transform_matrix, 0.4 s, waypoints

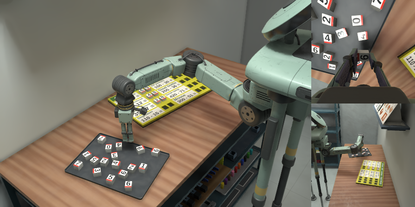R 645 305 84, 0 0 -100, 59 -81 0, 30. Base. Camera -209 1060 1025, 55 -61 -57, -75 -65 -4
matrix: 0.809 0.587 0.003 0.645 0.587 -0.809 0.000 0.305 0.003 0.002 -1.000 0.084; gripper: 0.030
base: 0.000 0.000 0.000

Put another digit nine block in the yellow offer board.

matrix: 0.520 0.854 0.002 0.678 0.854 -0.520 0.001 0.143 0.002 0.001 -1.000 0.105; gripper: 0.025
